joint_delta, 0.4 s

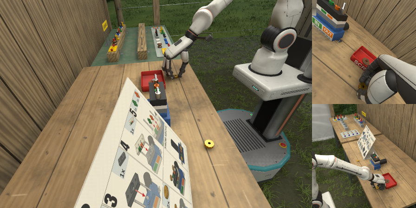R joints 8 4 127 13 16 -25, 589 -35 23, -1 1 -100, 100 -3 -1, 22, tips 21 43 176, 30 84 178, 6 87 178, -18 81 173, -39 83 155. Torso joints 432. Camera 826 693 439, -12 -77 -63, -98 20 -6

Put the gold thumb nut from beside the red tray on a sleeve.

R493448460397602559485t500507498i500496499m500496499r500499500l500500500
